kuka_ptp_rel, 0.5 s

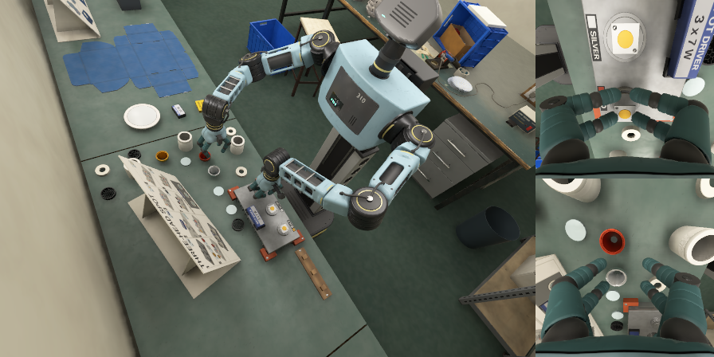R joints 54 32 -55 85 -122 99 41, 525 -179 102, 1 0 -100, -100 -1 -1, 46, tips 19 -31 131, 19 31 131, -19 31 131, -19 -31 131. L joints 82 26 -105 101 -101 72 77, 420 55 58, 0 -1 -100, 100 -1 0, 8, tips 19 13 107, 19 -12 107, -19 -16 109, -19 17 109. Torso joints 730. Base. Camera 801 388 944, -41 -36 -84, -85 50 19

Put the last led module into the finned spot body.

R: GRIP(46.2)
L: PTP_REL {A1 -1.76, A2 -0.69, A3 -1.10, A4 -1.66, A5 -1.58, A6 -1.14, A7 0.77}
L: GRIP(8.1)
